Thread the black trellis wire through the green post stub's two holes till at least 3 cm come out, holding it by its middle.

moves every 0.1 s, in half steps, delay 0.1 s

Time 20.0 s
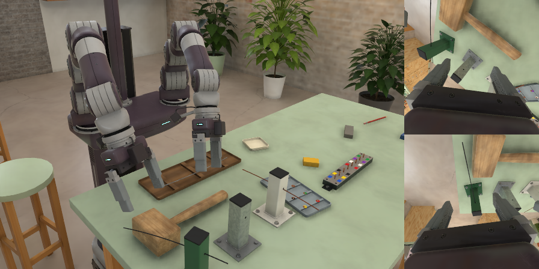C526 R469616403534591478554500584094e423543476 L506621440506589455542539582094e486550531

hold
hold
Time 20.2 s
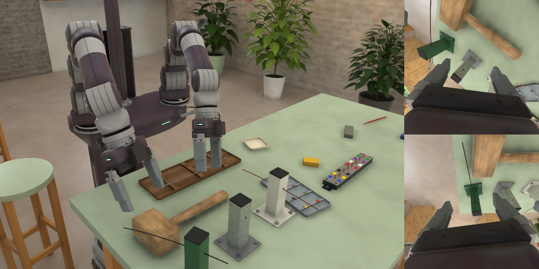C526 R469616403534591478554500584094e423543476 L506621440506589455542539582094e486550531

hold
hold
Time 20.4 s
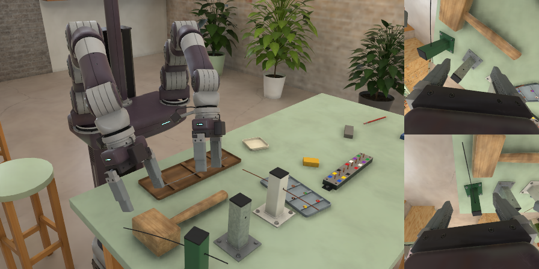C526 R469616403534591478554500584094e423543476 L506621440506589455542539582094e486550531

done
